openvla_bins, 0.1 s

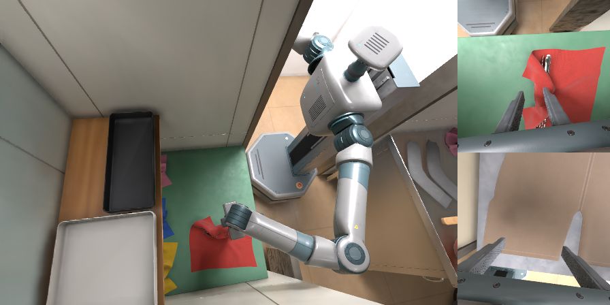R -13 -372 1172, -11 40 91, -14 -91 38, 128. L 1 296 945, -12 35 93, 24 92 -32, 43. Base. Camera 1850, 12 -40 -91

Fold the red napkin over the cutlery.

128 128 128 128 128 128 255 132 116 133 125 127 124 92 128 128 128
